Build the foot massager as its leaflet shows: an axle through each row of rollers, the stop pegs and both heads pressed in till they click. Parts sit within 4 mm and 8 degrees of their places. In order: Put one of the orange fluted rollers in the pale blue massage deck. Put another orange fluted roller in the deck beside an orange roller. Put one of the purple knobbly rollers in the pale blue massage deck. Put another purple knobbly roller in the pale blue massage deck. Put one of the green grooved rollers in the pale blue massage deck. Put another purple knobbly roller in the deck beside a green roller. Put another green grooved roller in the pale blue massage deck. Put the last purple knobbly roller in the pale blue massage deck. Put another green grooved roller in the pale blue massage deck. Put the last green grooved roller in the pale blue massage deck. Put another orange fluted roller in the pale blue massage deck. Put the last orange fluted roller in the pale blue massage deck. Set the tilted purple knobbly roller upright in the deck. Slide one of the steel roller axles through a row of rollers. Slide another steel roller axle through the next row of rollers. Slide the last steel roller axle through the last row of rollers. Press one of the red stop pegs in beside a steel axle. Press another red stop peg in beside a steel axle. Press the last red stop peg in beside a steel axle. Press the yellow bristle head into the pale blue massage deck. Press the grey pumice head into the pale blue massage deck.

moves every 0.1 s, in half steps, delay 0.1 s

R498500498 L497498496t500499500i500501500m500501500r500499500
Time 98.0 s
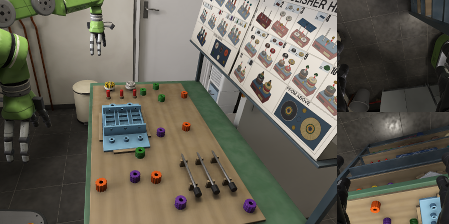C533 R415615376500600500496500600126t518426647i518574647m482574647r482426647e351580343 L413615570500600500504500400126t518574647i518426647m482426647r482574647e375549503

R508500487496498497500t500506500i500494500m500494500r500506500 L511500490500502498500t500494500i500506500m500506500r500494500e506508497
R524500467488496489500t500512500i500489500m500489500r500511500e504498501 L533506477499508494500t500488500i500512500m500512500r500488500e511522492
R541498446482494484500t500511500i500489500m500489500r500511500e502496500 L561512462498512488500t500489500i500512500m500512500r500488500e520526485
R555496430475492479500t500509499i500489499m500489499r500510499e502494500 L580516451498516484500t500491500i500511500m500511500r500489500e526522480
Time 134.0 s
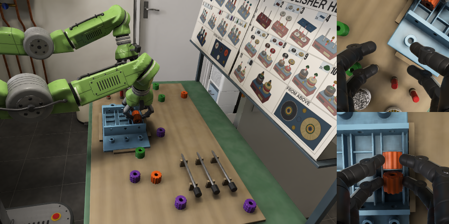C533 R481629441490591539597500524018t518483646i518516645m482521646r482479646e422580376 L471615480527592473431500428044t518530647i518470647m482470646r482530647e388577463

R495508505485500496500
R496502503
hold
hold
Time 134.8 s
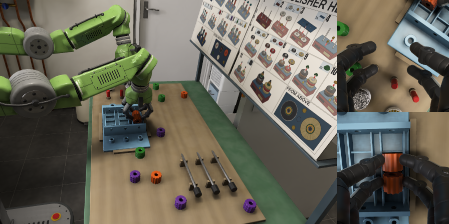C533 R480630442492594533597500524018t518483646i518516645m482521646r482479646e422579378 L471615480527592473431500428044t518530647i518470647m482470646r482530647e388577463

hold
hold
hold
hold
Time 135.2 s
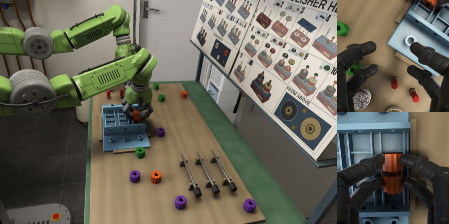C533 R480630442492594533597500524018t518483646i518516645m482521646r482479646e422579378 L471615480527592473431500428044t518530647i518470647m482470646r482530647e388577463

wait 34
Rt500499500i500501500
Rt500497500i500504500m500499499r500501499
Rt500493501i500508501m500503500r500497500
Rt500492501i500509502m500505500r500495500
Rm500505500r500495500
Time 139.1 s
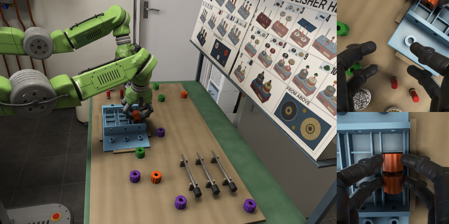C533 R480630442492594533597500524027t518478646i518521645m482522646r482477646e422579378 L471615480527592473431500428044t518530647i518470647m482470646r482530647e388577463

Rr500497500
Rm500502500
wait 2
R498496498
R498488498502500500500 L503500492
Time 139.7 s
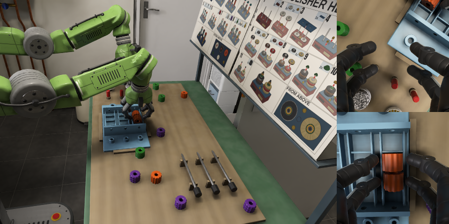C533 R480630442492594533597500524036t518474647i518526647m482526646r482474646e422579378 L471615480527592473431500428044t518530647i518470647m482470646r482530647e388577463

R499464496510504501500 L514504472500500498500
R500446484518508502500 L528506450497498496500
R501448449526512501500 L541510430497496496500
R505464417533514502500t500496500i500504500m500503500r500496500 L549512417497496494500
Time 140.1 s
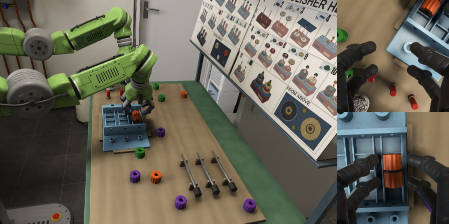C533 R481623440493591541598498521036t518474647i518526647m482527646r482474646e419579372 L476616474529592472431500427044t518530647i518470647m482470646r482530647e389578460

R508486392535516503500e460530427 L554514408497496494500
R508500382533514504500t500497500r500497500e461534433 L554512408495494495500e514508486
R508510380531514502500e479520462 L555514410495494495500e525510476
R508508382531514502500e467522450 L555512412495496493500e516504486
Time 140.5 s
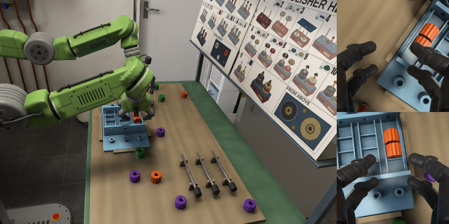C533 R482620419497579562599496510043t518470647i518529647m482529646r482470646e410585359 L487619456532590471434500425044t518530647i518470647m482470646r482530647e394580456

R508510380533516502500 L555514412495496495500
R506510380533514502500 L553514412495496495500
R508510382533514502500 L551512412497494494500
R508512382531514502500 L546516421497494492500
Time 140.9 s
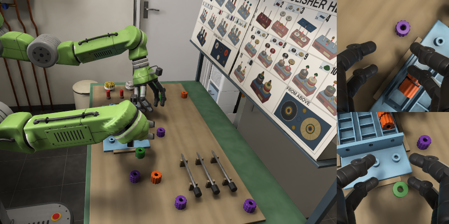C533 R484621398503565576600496499044t518470647i518530647m482529646r482470646e405588352 L497622440535589470436499424044t518530647i518470647m482470646r482530647e399580452

R507510384531514502500 L533516445
R506510396529512502500 L518518469497498496500
R504514425522510501500 L506510487
R500518456514508502500
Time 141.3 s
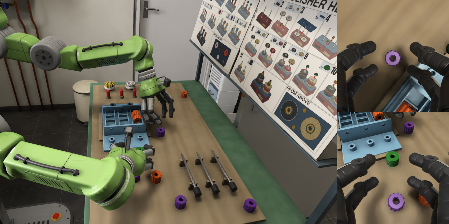C533 R487623373511545589599499488044t518470647i518530647m482529646r482470646e407589344 L505626427538587470438500422044t518530647i518470647m482470646r482530647e404581448

R498512482508504501500
hold
hold
hold
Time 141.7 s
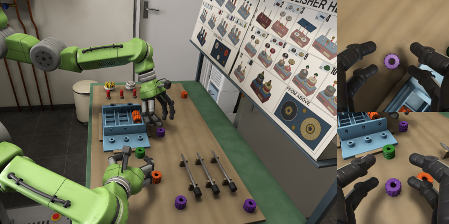C533 R487625369513540591599500486044t518470647i518530647m482529646r482470646e408590342 L505626427539587469438500422044t518530647i518470647m482470646r482530647e404581448

hold
hold
R498498502
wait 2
L500508502t500499500i500501500m500501500r500499500
L502520500498500498500
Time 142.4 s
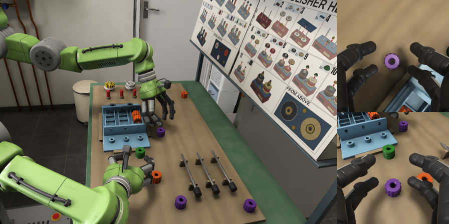C533 R487625370513540591599500486044t518470647i518530647m482529646r482470646e408589342 L505626427539587469438500422044t518530647i518470647m482470646r482530647e404581448

R498500502 L502530500
L502534498
L504532497
L502528498t500497500i500503500m500503500r500497500
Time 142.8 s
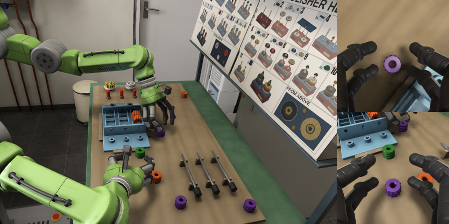C533 R487625370513540591599500486044t518470647i518530647m482529646r482470646e408590343 L506633427539586468438500422043t518529647i518471647m482471646r482529647e404583448

L500520498t500491500i500508500m500508500r500492500
L500512498t500488500i500512500m500512500r500488500
L498506500t500488500i500512500m500512500r500488500
Lt500498499i500503499m500503499r500497499
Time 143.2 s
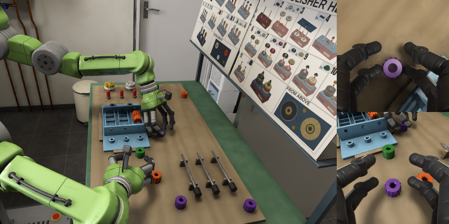C533 R487625370513540591599500486044t518470647i518530647m482529646r482470646e408590343 L507636426539586468438500422021t518518647i518481647m482478647r482522647e405584447

Lt500500499i500501499m500504498r500496498
Lt500502499i500499499
L498500500
hold
hold
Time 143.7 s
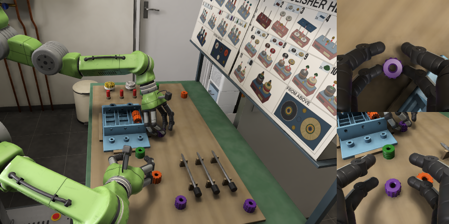C533 R487625370513540591599500486044t518470647i518530647m482529646r482470646e408590343 L507636426539586469438500422020t518518646i518482646m482478646r482522646e405584447

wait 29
Re502498500 L498474502507500507500e518488496
L499450506514502514500t500498499i500503499m500507498r500493498e531466492
Re500500500 L495438525521504521500e546448496
L487454550524506527500i500503499e549446502
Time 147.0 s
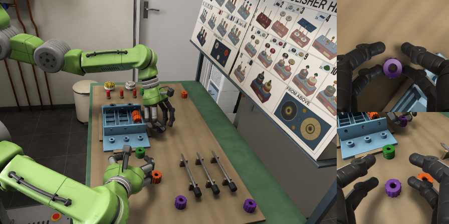C533 R487625370513540591599500486044t518470647i518530647m482529646r482470646e408589343 L506629428531592476437501423017t518517645i518484645m482478646r482522646e409578446

L478474578526506529500m500507498
L475490596526506531500
R496498503 L472498605526506531500
L472498605528506531500
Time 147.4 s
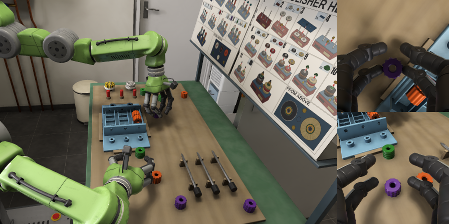C533 R487625370513540591599500486044t518470647i518530647m482529646r482470646e408589343 L501627446511599492433501425016t518516645i518485645m482478646r482522646e417570450

L471500603528506531500
Re502498500 L473502600528506529500e541478521
Re502496500 L475516588528504529500e543494517
L479532569528504529500
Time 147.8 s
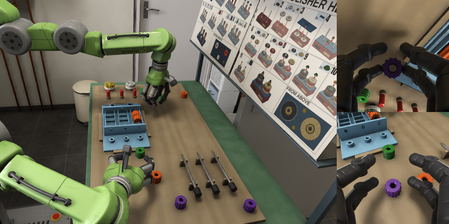C533 R487625370513540590599500485044t518470647i518530647m482529646r482470646e408589343 L496628466490599511430501428016t518516645i518485645m482478646r482522646e424566453

L487546542524504525500
L496552517519504520500
L498540502512504511500
L498518498502502502500
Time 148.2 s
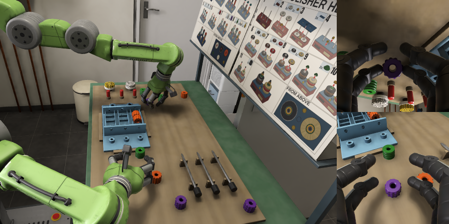C533 R487625370513541590599500485044t518470647i518530647m482529646r482470646e408589343 L494637472476594524429499430015t518516645i518485645m482478646r482522646e433564453

Re502506500 L498504498490500487500
L498496500479500477500
L496494501472500471500m500507498
L496494501470500472500r500493498
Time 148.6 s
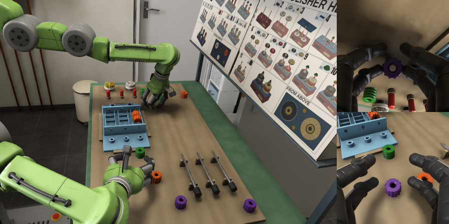C533 R487625370513540591599500486044t518470647i518530647m482529646r482470646e408589343 L495638471486598515428500430015t518516645i518485645m482479646r482521646e428568454

L498496500470500472500
L500496500470500472500
L498498500470500472500
L498500500468500472500
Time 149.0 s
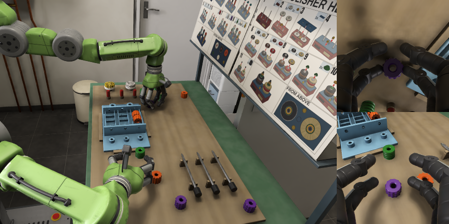C533 R487625370513540591599500486044t518470647i518530647m482529646r482470646e408589343 L495636471508599492429500430015t518516645i518485645m482479646r482522646e414576460

L498500500468500470500
L496500501470500470500
L496502503470500472500r500493498
L496502503472502473500
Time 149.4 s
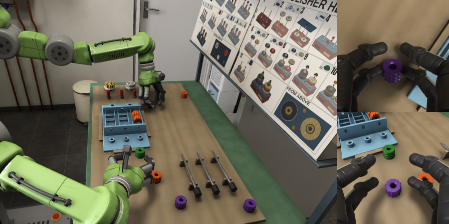C533 R487625370513540591599500486044t518470647i518530647m482529646r482470646e408589343 L496636470528592472429500430015t518516645i518485645m482479646r482521646e405583463

L498502502481500482500
L498498500491502493500
L498474500498508500500
L498446498502516502500
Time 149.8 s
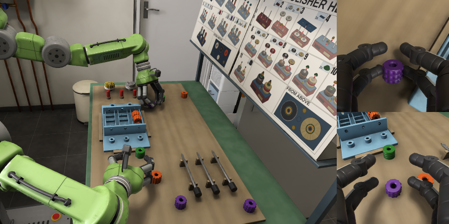C533 R487625370513540590599500486044t518470647i518530647m482529646r482470646e408589343 L496634470533587464427500432015t518516645i518485645m482479646r482521646e403584465

L492418489506526501500
L481408476508532503500
L459426453509536505500
L440454429507536507500
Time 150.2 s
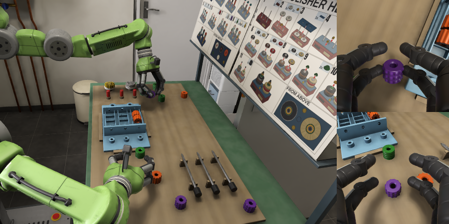C533 R487625370513540590599500486044t518470647i518530647m482529646r482470646e408589343 L493620467526589463416502445015t518516645i518485645m482479646r482521646e405578465

L428476415507536507500
L433488418507536505500
L452516444505530505500
L476540473503524506500
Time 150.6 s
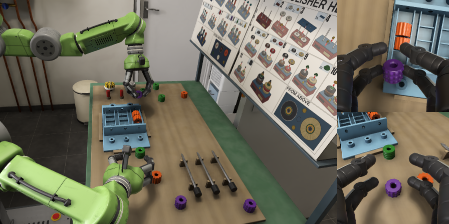C533 R487625370513540591599500486044t518470647i518530647m482529646r482470646e408589343 L480615451515592463405502467015t518516645i518485645m482479646r482521646e398576458

L491536491501514504500
Re502498500 L498516498500506502500e508512499
hold
hold
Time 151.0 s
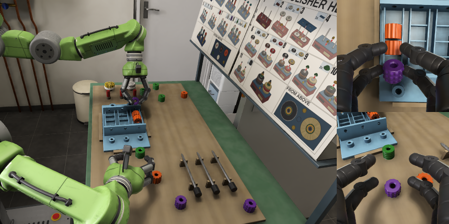C533 R487625370513541590599500486044t518470647i518530647m482529646r482470646e408589343 L479621449509593463403500475015t518516645i518485645m482479646r482520646e398579456

hold
hold
hold
hold
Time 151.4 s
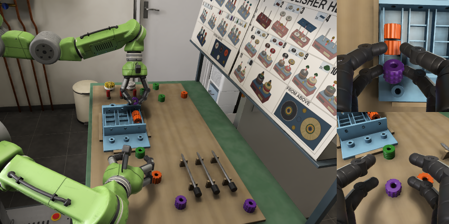C533 R487625370513540591599500486044t518470647i518530647m482529646r482470646e408589343 L478621449509593463403500475015t518516645i518485645m482480646r482520646e398578456

hold
hold
hold
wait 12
L498492500
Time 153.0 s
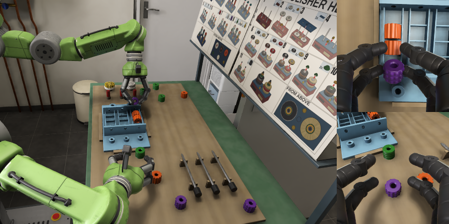C533 R487625370513540591599500486044t518470647i518530647m482529646r482470646e408589343 L478621449509593463403500475015t518516645i518485645m482480646r482520646e398578456

L498484500
L498476500500492500500
L496470501500482500500
L501464504500474498500
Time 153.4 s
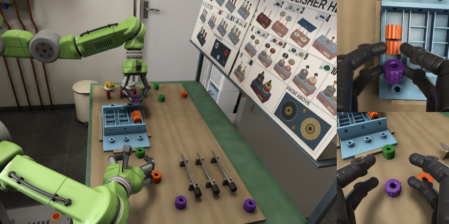C533 R487625370513540591599500486044t518470647i518530647m482529646r482470646e408589343 L479617449511593464405500470015t518516645i518485645m482480646r482520646e398577456

L505464505498468498500
L514478512498464498500
L523498519500464500500
L532514526500464500500
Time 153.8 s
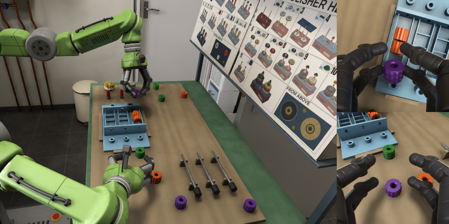C533 R487625370513540591599500486044t518470647i518530647m482529646r482470646e408589343 L482613452520592467415500448015t518516645i518485645m482480646r482520646e396576456

L536522527500464498500
L536528527500464498500
L538528527500464498500
L538530527500464498500
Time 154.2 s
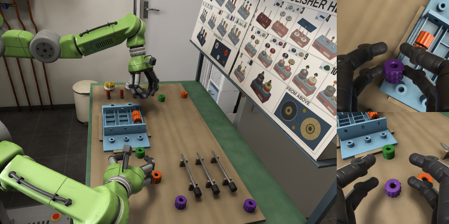C533 R487625370513540590599500486044t518470647i518530647m482529646r482470646e408589343 L490618457528592473430500428015t518516645i518485645m482480646r482520646e399578457

L536530527500464498500
L534530526499464496500
L531534524499464496500
L522540517500464498500
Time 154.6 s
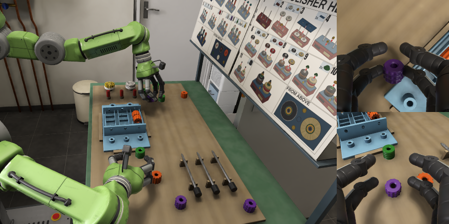C533 R487625370513540590599500486044t518470647i518530647m482529646r482470646e408589343 L498625463535592480451500413015t518516645i518485645m482480646r482520646e402580458

L513544510500464498500
L504542503502470498500
L500536500502476498500
L498524500500486498500
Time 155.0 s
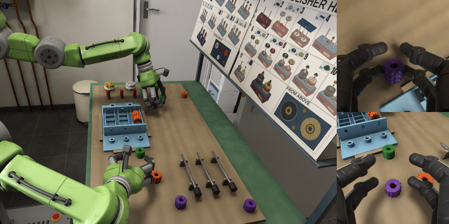C533 R487625370513540590599500486044t518470647i518530647m482529646r482470646e408589343 L500633464539591488470500405015t518516645i518485645m482480646r482520646e400583457

L498516500
L500508500
L502506498
L506504497
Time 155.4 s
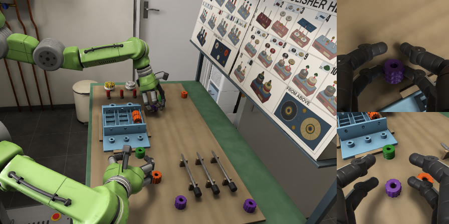C533 R487625370513540590599500486044t518470647i518530647m482529646r482470646e408589343 L500635464539591488473500404015t518516645i518485645m482480646r482520646e400584456

L506504497
L504504497
L502504498
L502506500
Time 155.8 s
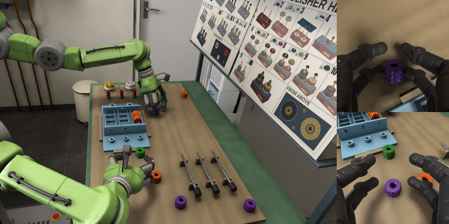C533 R487625370513540591599500486044t518470647i518530647m482529646r482470646e408589343 L502636464539591488473500404015t518516645i518485645m482480646r482520646e401584456

L504506499
hold
L498500500
L498484502500508500500
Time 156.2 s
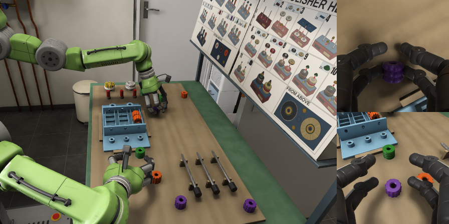C533 R487625370513540590599500486044t518470647i518530647m482529646r482470646e408589343 L503637464539591488472500404015t518516645i518485645m482479646r482521646e402584456

L498468502502518500500
L498450502502526500500
L496440501500532500500
L494436499500536500500
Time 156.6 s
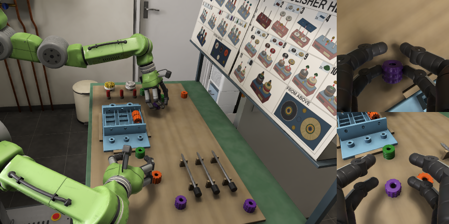C533 R487625370513540591599500486044t518470647i518530647m482529646r482470646e408589343 L503631464537591484460501408015t518516645i518485645m482479646r482521646e403582457

L487444496500538502500
L476454489500536502500
L465464482500536502500
L454476476500536502500
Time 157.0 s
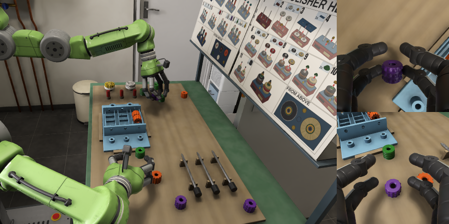C533 R487625370513540591599500486044t518470647i518530647m482529646r482470646e408589343 L498619461531592475436501424015t518516645i518485645m482479646r482521646e405576459

L448480473500536502500
L445484469500536502500
L445486469500536502500
L447488469500536502500
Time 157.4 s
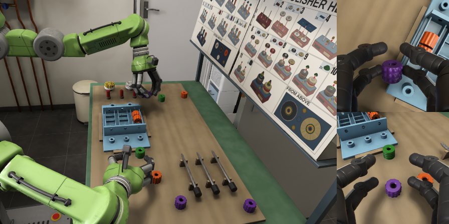C533 R487625370513540591599500486044t518470647i518530647m482529646r482470646e408589343 L489616456525592470420501440015t518516645i518485645m482479646r482521646e401576458

L450492470500538502500
L456504476501538504500
L467516482501536504500
L481528490500530502500
